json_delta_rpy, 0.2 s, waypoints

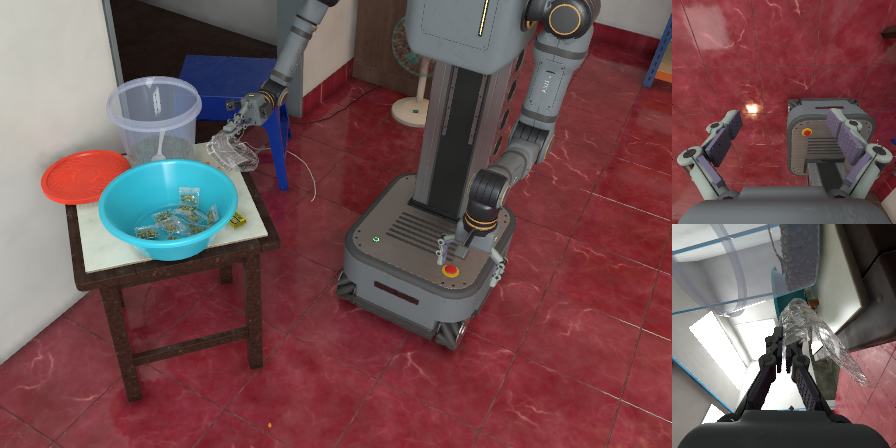R 307 -491 570, 100 8 3, 1 21 -98, 1. L 422 216 534, 0 0 -100, 0 -100 0, 106. Camera 1461 429 1538, -67 -34 -66, -50 86 6

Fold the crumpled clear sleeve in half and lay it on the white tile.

{"right": {"position": {"x": -0.2, "y": -2.3, "z": 1.3}, "rotation": {"roll": -0.3, "pitch": 0.0, "yaw": 0.0}, "grip": 0.00}, "left": {"position": {"x": 0.0, "y": 0.1, "z": -0.1}, "rotation": {"roll": -0.1, "pitch": -0.1, "yaw": 0.0}}}
